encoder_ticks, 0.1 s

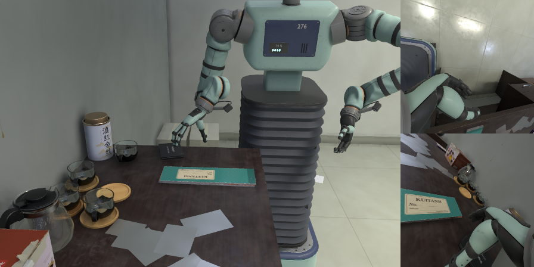R joints -4 13 -4 133 17 -119 97, 357 -337 65, 10 -4 -99, 57 -82 9, 81, tips 13 -16 101, 18 94 102, 3 94 103. L joints 77 58 -128 137 -6 -73 -46, 361 141 78, 82 -57 -7, 6 -4 100, 31, tips 13 -18 105, 18 -61 106, 4 -61 106. Torso joints 241. Camera 1422 -229 551, -92 -7 -39, -7 100 0
1999,2198,2004,3566,2239,698,3146,81,13,-16,101,18,94,102,3,94,103,2927,2711,587,3603,1982,1216,1525,31,13,-18,105,18,-61,106,4,-61,106,241

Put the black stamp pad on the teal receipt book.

1995,2187,2054,3561,2274,625,3210,81,13,-15,102,18,94,101,3,94,103,2926,2710,587,3603,1983,1216,1525,30,13,-17,105,18,-61,106,4,-61,106,241
